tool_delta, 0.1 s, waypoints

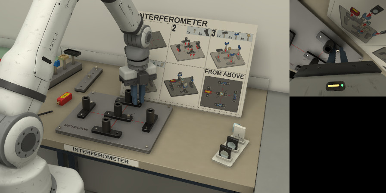R -13 635 1078, 1 100 0, 89 -1 45, 14. Base. Camera 670, 1 50 87, 100 -1 0

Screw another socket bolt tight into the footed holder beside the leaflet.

R500500494501500475500 B500500500
